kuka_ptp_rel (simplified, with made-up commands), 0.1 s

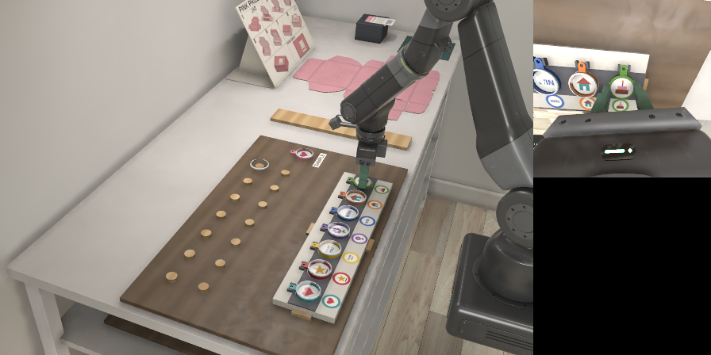R joints 23 41 100 0 39 -32, 435 -230 49, 0 0 -100, 15 -99 0, 41. Torso joints 447. Base. Camera 223 1006 886, 30 -77 -56, -93 -37 2

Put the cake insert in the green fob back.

GRIP(54.2)
